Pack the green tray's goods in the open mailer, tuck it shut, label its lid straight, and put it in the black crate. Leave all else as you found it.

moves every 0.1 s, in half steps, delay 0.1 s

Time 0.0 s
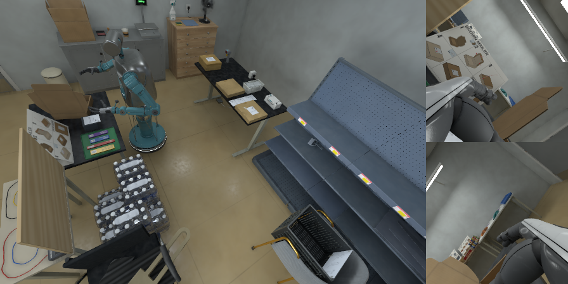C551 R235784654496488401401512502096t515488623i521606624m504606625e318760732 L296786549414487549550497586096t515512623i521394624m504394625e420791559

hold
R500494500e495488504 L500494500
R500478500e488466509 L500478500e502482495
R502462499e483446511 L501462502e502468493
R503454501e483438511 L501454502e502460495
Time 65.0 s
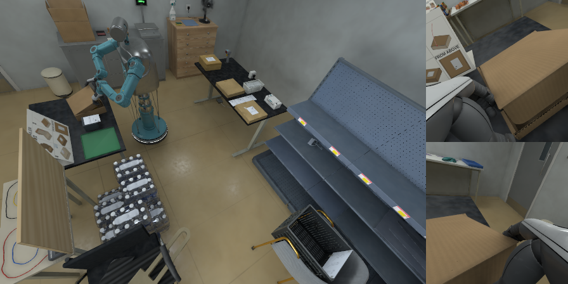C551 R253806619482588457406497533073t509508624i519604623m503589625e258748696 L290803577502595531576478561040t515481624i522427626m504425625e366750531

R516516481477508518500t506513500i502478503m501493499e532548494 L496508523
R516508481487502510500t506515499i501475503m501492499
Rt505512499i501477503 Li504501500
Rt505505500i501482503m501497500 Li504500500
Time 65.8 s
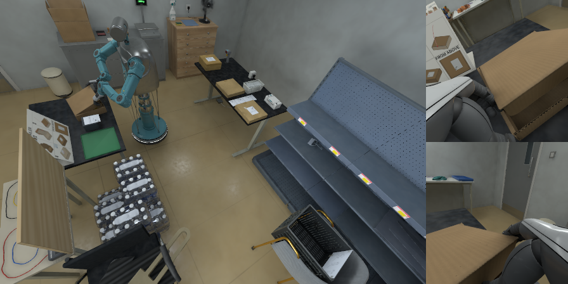C551 R252808618470580448409492541067t511513624i520603622m504587625e263756696 L291805578499596529577482561041t515481624i522426625m504425625e367751532

R519520488493496505500t504495501i501487503e521528498 L498518522495510510500
R519522488t505496501i501487503m501499500e521528498 L498520522495510510500
R518520486e520526496 L498520522495510510500
R518520486499496498500t505502501i501485504m501497500e517524495 L498520522495510510500
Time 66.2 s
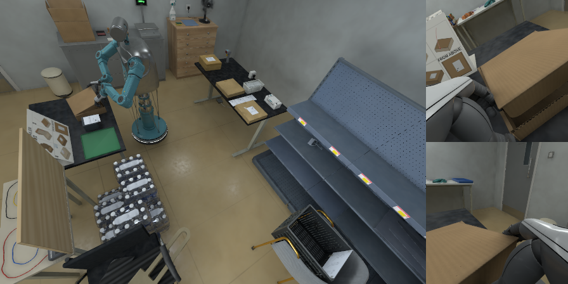C551 R253812618468578447409491541074t510508624i519605622m503589626e266761698 L291810578494597524578489562041t515481624i522426625m504425625e369755533

R518518486500498496500t505510500i501480504m501494499e517520495 L498520522495508510500
R519518488502496493500t505519499i501474504m501491499e517518495 L498522522495508510500
R516514487502496493500t506529496i501467503m500487498e514514497 L498518522495510509500
Rt506524496i501469503m500489498 Li503500500
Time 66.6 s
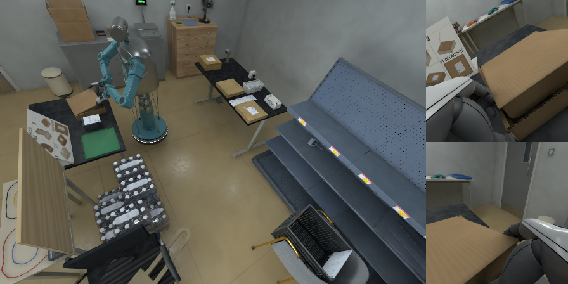C551 R254816619470580448409493542060t511519624i519601623m504586625e268764699 L292815579488597519578497562041t515481624i522425625m504425625e371758535

Rt505509499i501477503m500494499
R517500483t505497501i501483503m501499500 Li504501500
Rt505493501i502486503m501500500
R515500488502486499500t504493501m501501500
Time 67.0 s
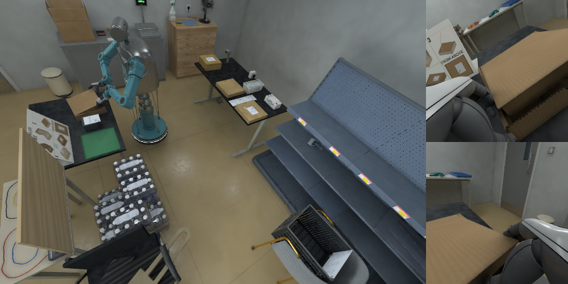C551 R254816619470580449410493542055t511523623i519600623m504584625e269764699 L292815579487597519578498562041t515481624i521425625m504425625e371758535

R513498495509470496500t504490501i501486502m500502500
R509496501514456497500t504487501i502488502m500504500
R508496503516452496500t504488500i502489502e471458535 L493500520
R509496505516452496500t502491500i502486503m501502500
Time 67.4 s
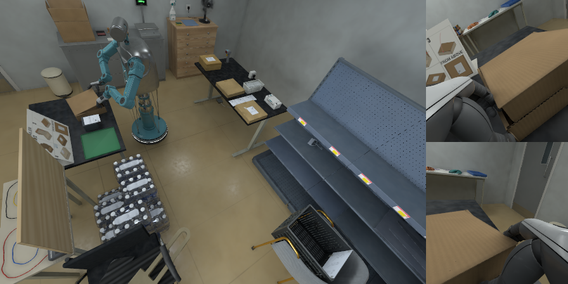C551 R254816621481585450403492523071t514510625i518603622m504589625e266760704 L292815579487597519579498562041t515481624i521426625m504425625e371758535

R509496507516452496500t501496500i503482504m501501500
R509496507516450496500i505479504
R509496507517450495500i505477504
R511496506517450493500i506475503e479450523
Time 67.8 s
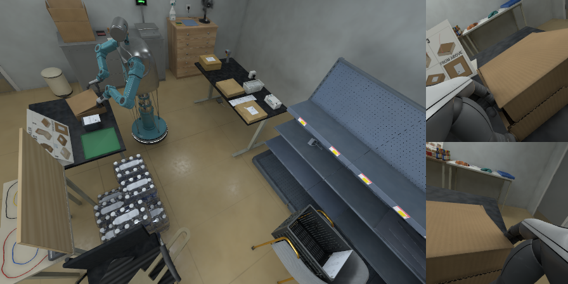C551 R253815625497591458400493493077t515504625i517601623m504590625e261751713 L292815579487597519579498561040t515481624i521427625m504425625e371758535

R513496506515448494500i506475502e479450519
R515496505515448494500i506476501 L495500515i504499501
R517498504517448493500i506478501 L494500517501508502500
R516496502517448493500i507481500 Li504498501
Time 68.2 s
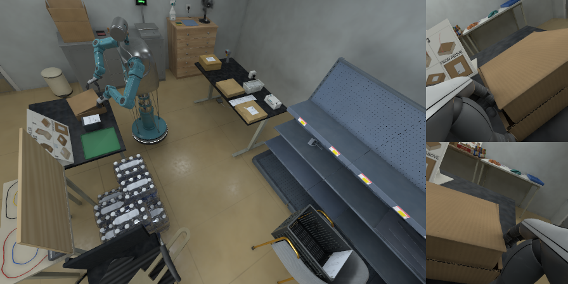C551 R252815630510595470407499464071t515504625i517588625m504590625e257741718 L292815579487597519579498562040t515481624i521428625m504425625e371758535

R518496502515446494500i507485500 L492500518503508501500i504497500
R518496497510456494500i507489500 L492498518
R520498492505472496500i506494500 Li504496500
Ri507498501
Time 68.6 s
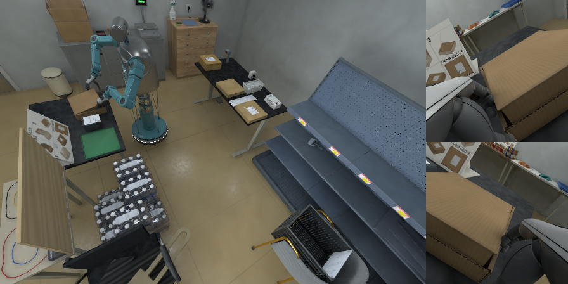C551 R252815633519597484419506442065t515504625i519578625m504590625e255733720 L292816579487597519578499562040t515481624i521427625m504425625e371758535

Ri507501501
Ri508503501
Ri508504500
Ri509505500 B499500500
Ri509506500 B498500500
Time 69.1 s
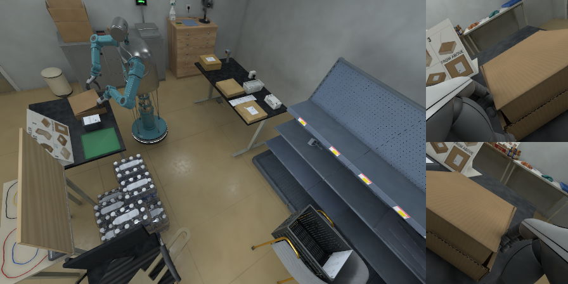C551 R252815634519597485419506441067t515504625i520582626m504590625e254733720 L292816579487597519578499562041t515481624i520425625m504425625e371758535

Ri509505500 Li505499501 B496500500
Ri509504499 Li505500501 B495500500
Ri509503499 B493500500
Li505502500 B492500500
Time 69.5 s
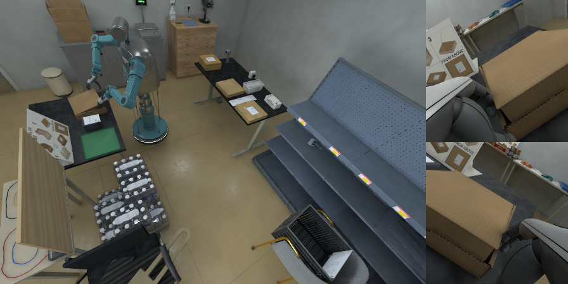C551 R254815635519597485419507441071t515504625i521590625m504590625e256733721 L294816580487597519578499562042t515481624i520423626m504425625e373758536

B492500500
Ri509498501 Li506502500 B491500500
B491500500
Ri509497501 B490500500
